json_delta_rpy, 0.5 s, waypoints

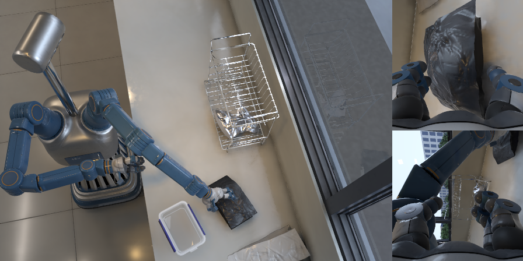R 370 295 281, 3 100 0, 0 0 -100, 48, tips 0 -36 116, 15 35 117, -15 35 118. L 572 643 76, 31 60 -74, 29 -80 -53, 96, tips 0 60 116, 15 -59 118, -15 -59 117. Camera 932 378 1870, -38 11 -92, 21 98 3

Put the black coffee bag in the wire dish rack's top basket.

{"right": {"position": {"x": -0.1, "y": -0.1, "z": 0.1}, "thumb": {"thumb_x": 0.0, "thumb_y": 0.3, "thumb_z": 0.3}, "index": {"index_x": -0.1, "index_y": -0.3, "index_z": -0.1}, "middle": {"middle_x": -0.1, "middle_y": -0.1, "middle_z": 0.1}}, "left": {"position": {"x": 9.3, "y": 17.6, "z": -21.5}, "rotation": {"roll": 0.1, "pitch": -0.2, "yaw": -0.1}, "thumb": {"thumb_x": 0.0, "thumb_y": 0.2, "thumb_z": 0.0}, "index": {"index_x": -0.2, "index_y": 0.5, "index_z": 0.1}, "middle": {"middle_x": 0.0, "middle_y": 0.3, "middle_z": 0.3}}}
